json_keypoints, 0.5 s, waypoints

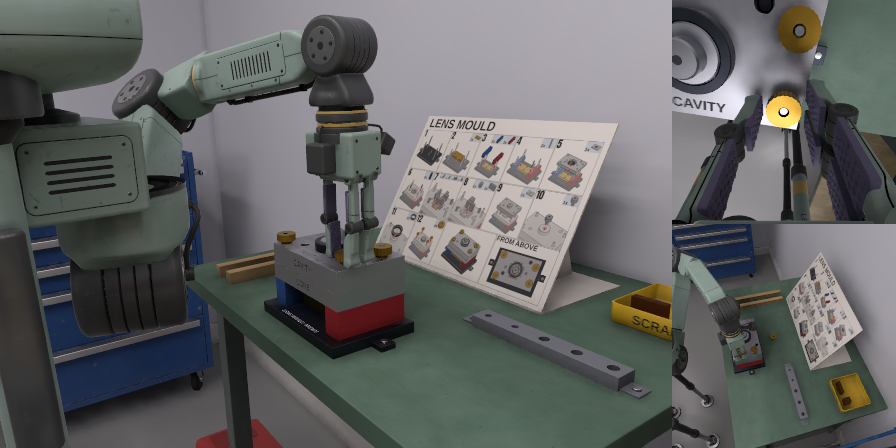R 482 -46 985, 0 0 -100, 12 -99 0, 34. Base. Camera 76 -605 1188, 56 79 -24, 81 -58 -4
{"arm": {"points": [481.9, -46.5, 1104.6, 478.3, -19.3, 984.7, 484.8, -73.3, 984.6]}, "base": [0.0, 0.0, 0.000]}

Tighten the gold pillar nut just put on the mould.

{"arm": {"points": [481.0, -46.9, 1104.5, 466.4, -30.2, 984.6, 494.9, -62.8, 984.4]}, "base": [0.0, 0.2, 0.000]}
